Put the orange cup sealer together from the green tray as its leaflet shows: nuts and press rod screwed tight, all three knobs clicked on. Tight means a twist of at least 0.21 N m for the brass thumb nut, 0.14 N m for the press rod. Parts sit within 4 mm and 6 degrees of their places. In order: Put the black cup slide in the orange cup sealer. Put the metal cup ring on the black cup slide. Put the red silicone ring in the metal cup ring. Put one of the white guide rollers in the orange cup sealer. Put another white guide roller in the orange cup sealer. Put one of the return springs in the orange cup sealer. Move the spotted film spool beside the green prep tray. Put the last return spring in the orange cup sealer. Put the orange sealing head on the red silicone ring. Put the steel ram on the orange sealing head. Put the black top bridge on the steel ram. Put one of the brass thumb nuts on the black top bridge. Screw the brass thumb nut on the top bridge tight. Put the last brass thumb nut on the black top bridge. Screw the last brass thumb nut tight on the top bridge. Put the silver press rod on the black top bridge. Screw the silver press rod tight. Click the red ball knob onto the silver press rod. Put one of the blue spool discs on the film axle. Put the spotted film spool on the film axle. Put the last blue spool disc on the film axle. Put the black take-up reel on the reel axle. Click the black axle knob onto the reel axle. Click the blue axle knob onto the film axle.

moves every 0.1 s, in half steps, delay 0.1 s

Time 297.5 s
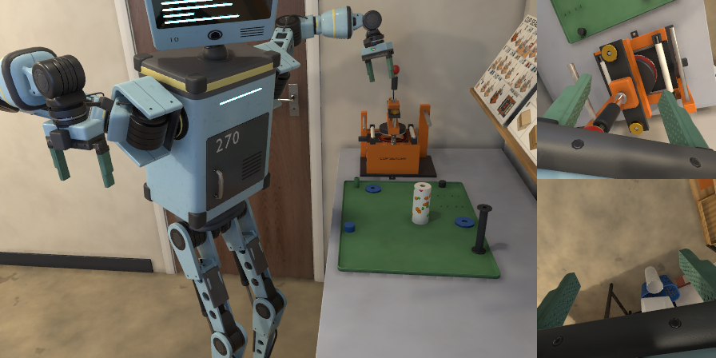C525 R399598474500600500591500459110e342558524 L598615704518595476427529562074e513566716

L460558489482468500500
L460556492481468503500
L458554493481468503500
L455554492481470503500
L453554493480470504500
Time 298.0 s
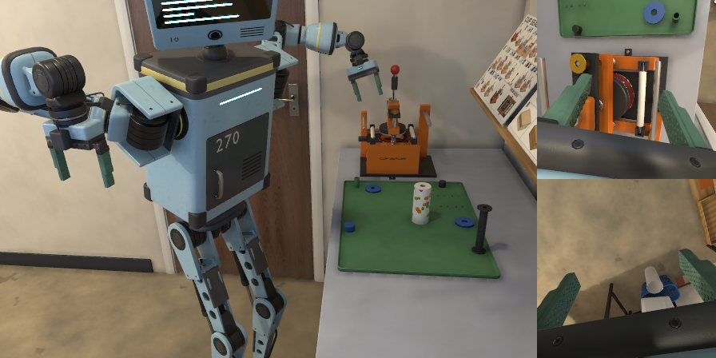C525 R399598474500600500591500459110e342558524 L587631702525591466412536531074e499569719

L452552494480470506500
L452550494479470507500
L452550494479470507500
L452550494479470507500
L452552491479472507500
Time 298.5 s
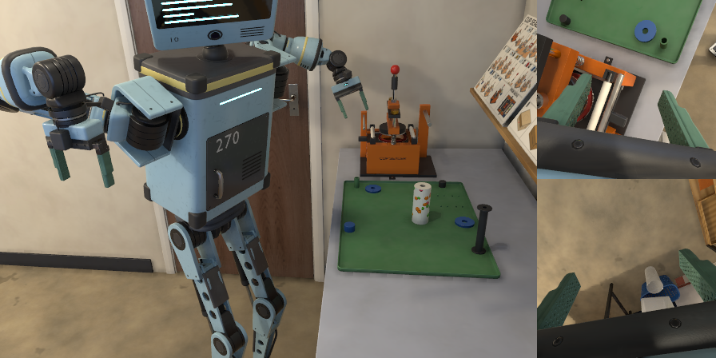C525 R399598474500600500591500459110e342558524 L574646700532584457406534497074e485574720

L457554487477474508500e473508496
L466556479478474509500e490502498
L478560475478472509500e495518503
L489560467476474510500
L500560462476474510500
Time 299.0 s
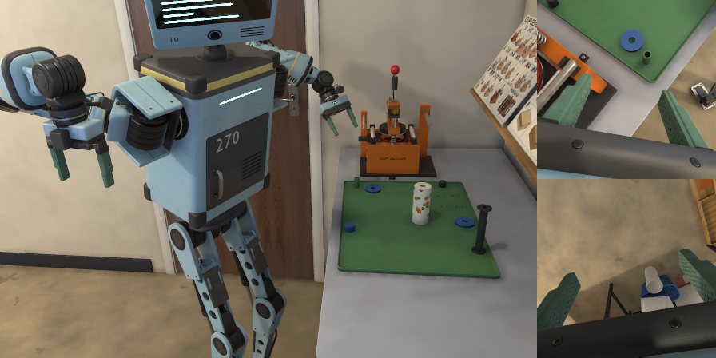C525 R399598474500600500591500459110e342558524 L565661695538577448409523466074e479578719

L511558460477474512500
L518554457477476512500
L527556452478480509500
L534560448481484508500
L540566443489490506500e554560503
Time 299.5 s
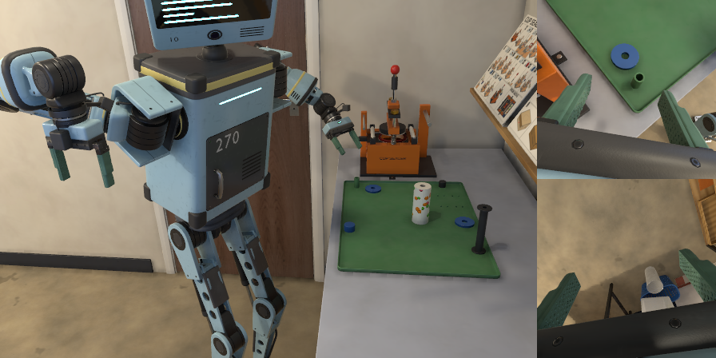C525 R399598474500600500591500459110e342558524 L571679681543567440418502443074e487594722

L543568436e567556499
L544566438e572546496
L539560446e568544491
L529544460e543538491
L518530475e520534492
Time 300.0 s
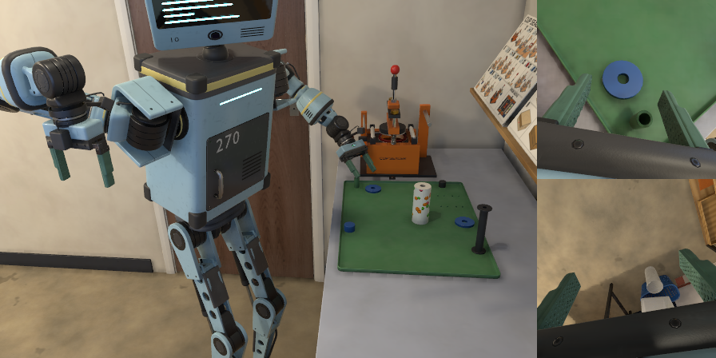C525 R399598474500600500591500459110e342558524 L581695667543567439419500442074e502606721

L509514486e509518495
L503504496e504506498
hold
hold
L504500498499502498500e469540492
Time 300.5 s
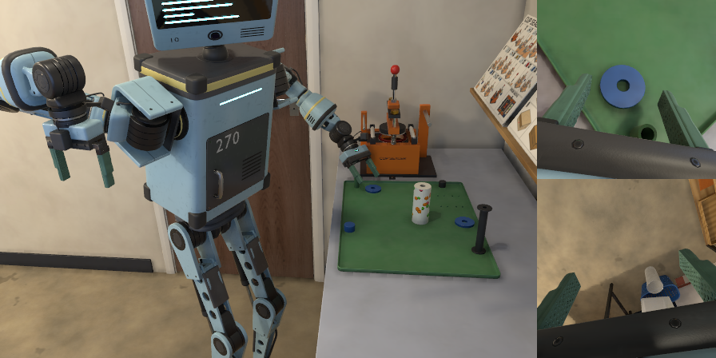C525 R399598474500600500591500459110e342558524 L583698664543567440419500442074e505611719

L505508497e441582479
L504516500501498502500e460564480
L505518497e488536486
L511520490e489548479
Re498500501 L516522483e482570466
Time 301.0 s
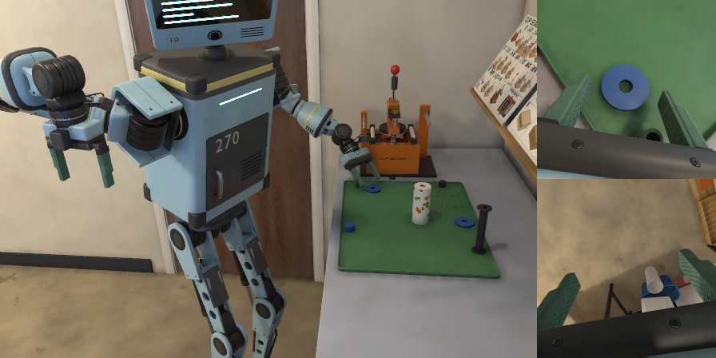C525 R399598474500600500591500459110e342558524 L584701663543567440419500442074e497624716

L513518482e487562466
L509516486e496542475
L505508493e498520488
Le497508495
hold
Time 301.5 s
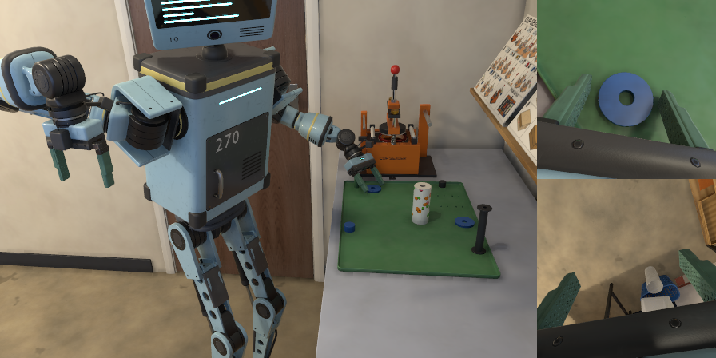C525 R399598474500600500591500459110e342558524 L587705660543567440419500442074e494637709

L502498499500500500474
hold
L500500500
hold
hold
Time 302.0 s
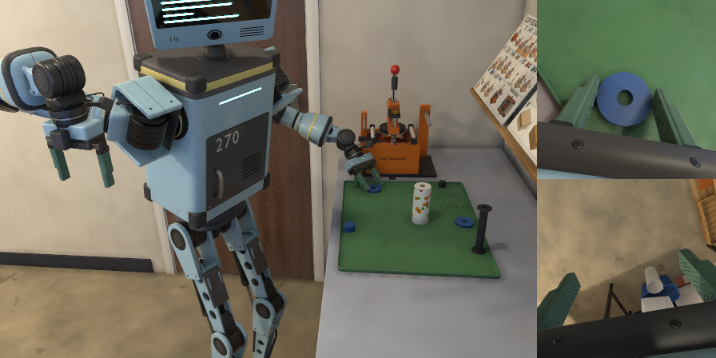C525 R399598474500600500591500459110e342558524 L587705660543567440419500442059e494637709

hold
hold
hold
L498502501
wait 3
L500486500e506478515
L500468500502500499500e514456527
L503446501510502497500e518438534
L505434502520504494500e519426535
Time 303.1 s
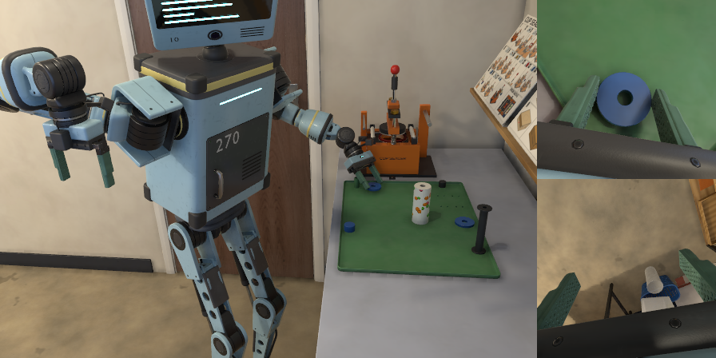C525 R399598474500600500591500459110e342558524 L587702660543567440419500442059e495632711

L510440502526508493500e527426531
L516450501529508491500e536436522
L525462500532508492500e539452514
L533466498534510491500e539470506
L538476500535510493500e549482499
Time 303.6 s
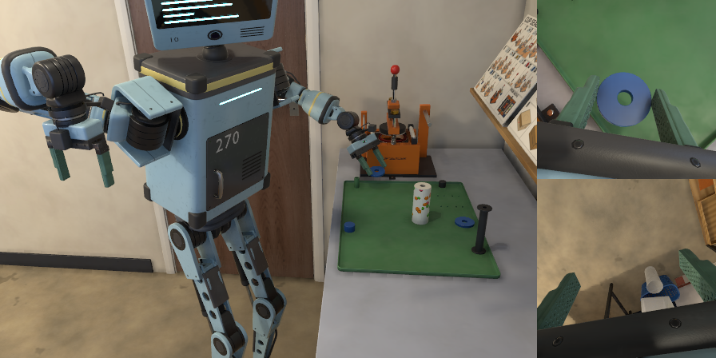C525 R399598474500600500591500459110e342558524 L590687660545577455416519449059e503615719

L546484501535508493500e555492494
L547488500534510496500
L547490500534510496500
L549490499534510496500
L547488500535510498500
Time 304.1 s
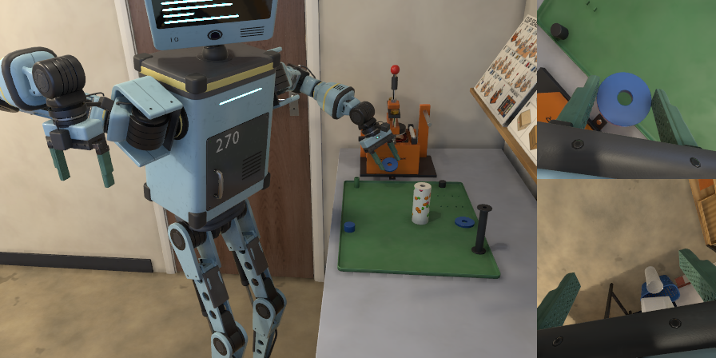C525 R399598474500600500591500459110e342558524 L602682660546586477414538467059e519610717

L547486500535510498500
L548484502535510498500
L546484501534510500500e575460470
L546482501534510500500e574458464
L545480499534512500500e566462463
